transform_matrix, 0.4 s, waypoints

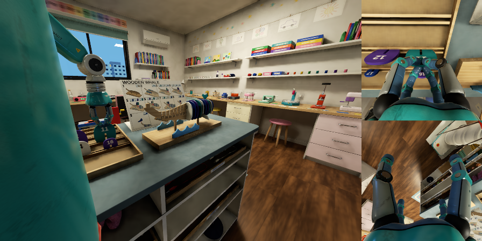R 371 -196 1179, 0 0 -100, 0 100 0, 126, tips 0 -73 123, 72 0 123, 0 72 123, -72 0 123. L 176 626 932, 1 0 -100, 70 71 0, 5, tips 0 10 123, 12 0 121, 0 -8 122, -9 0 122. Base. Head 52 17. Camera 134 73 1088, 59 75 -30, 78 -62 0
right matrix: -1.000 0.000 -0.003 0.371 0.000 1.000 0.001 -0.196 0.003 0.001 -1.000 1.179; gripper: 0.126; thumb: 0.000 -0.073 0.123; index: 0.072 0.000 0.123; middle: 0.000 0.072 0.123; ring: -0.072 0.000 0.123
left matrix: -0.713 0.701 0.007 0.176 0.701 0.713 -0.004 0.626 -0.008 0.002 -1.000 0.932; gripper: 0.005; thumb: 0.000 0.010 0.123; index: 0.012 0.000 0.121; middle: 0.000 -0.008 0.122; ring: -0.009 0.000 0.122
base: 0.000 0.000 0.000
head: 0.901 0.302

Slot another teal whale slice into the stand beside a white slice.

left matrix: -0.713 0.701 0.007 0.177 0.701 0.713 -0.004 0.626 -0.008 0.002 -1.000 0.938; gripper: 0.000; thumb: 0.000 -0.007 0.112; index: -0.009 0.000 0.108; middle: 0.000 0.014 0.106; ring: 0.014 0.001 0.107
